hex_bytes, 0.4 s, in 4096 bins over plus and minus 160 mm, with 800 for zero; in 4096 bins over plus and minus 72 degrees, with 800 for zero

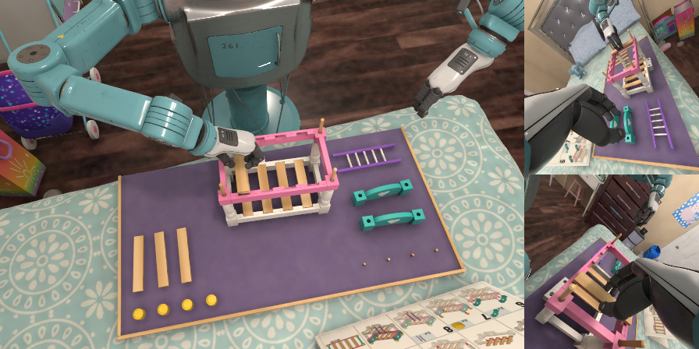R -71 668 365, 0 100 0, 99 0 13, 19, tips 15 29 124, 24 63 126, 7 63 125. L 334 612 469, 0 100 0, 76 0 65, 26, tips 16 -27 124, 24 -67 125, 6 -67 126. Base. Camera 876, -3 89 45, 100 3 0

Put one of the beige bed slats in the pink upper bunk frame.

7EC8088147F2828800F2E800800800800800800800800800800800800800800800BBA800800800800800800800800800800800800
